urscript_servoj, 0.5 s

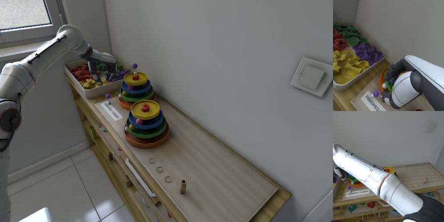R joints -45 29 56 -39 71 15, 623 499 167, 2 5 -100, 96 26 3, 35, tips 21 38 176, 34 94 178, 9 95 177, -14 57 94, -30 55 85. Torso joints 288. Base. Camera 315 -412 663, 49 62 -61, 79 -61 2
servoj([-0.7806, 0.5000, 0.9858, -0.6720, 1.2373, 0.2622])
rq_move(190)
set_thumb([0.021, 0.038, 0.176])
set_index([0.034, 0.094, 0.178])
set_middle([0.009, 0.095, 0.177])
set_ring([-0.014, 0.057, 0.094])
set_little([-0.030, 0.055, 0.085])
set_torso([0.288])
set_base([0.000, 0.000, 0.0000])

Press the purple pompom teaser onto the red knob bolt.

servoj([-0.7757, 0.5149, 1.1067, -0.6185, 1.0996, 0.2579])
rq_move(189)
set_index([0.033, 0.094, 0.177])
set_middle([0.009, 0.095, 0.178])
set_little([-0.030, 0.055, 0.084])
set_base([0.000, 0.000, 0.0002])
